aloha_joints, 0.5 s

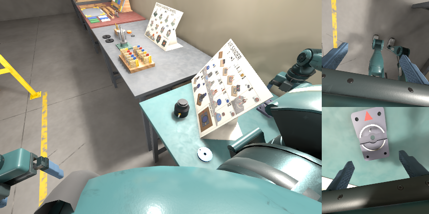R joints 92 103 -109 64 96 -76 47, 210 -733 83, -2 0 -100, -100 -7 2, 95. L joints 102 58 -107 135 -89 81 -104, 318 200 154, -1 0 -100, 0 -100 0, 110. Torso joints 460. Base. Head -30 48. Camera 98 -39 526, 58 -33 -74, -50 -87 0
[1.789, 1.015, -1.866, 2.353, -1.559, 1.416, -1.821, 1.00, 1.608, 1.790, -1.896, 1.124, 1.677, -1.327, 0.827, 0.87, 0.460, 0.000, 0.000, 0.000, -0.524, 0.838]

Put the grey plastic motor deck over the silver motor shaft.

[1.789, 1.015, -1.866, 2.353, -1.559, 1.416, -1.821, 1.00, 1.602, 1.785, -1.918, 1.115, 1.694, -1.304, 0.837, 0.87, 0.460, 0.000, 0.000, 0.000, -0.523, 0.838]
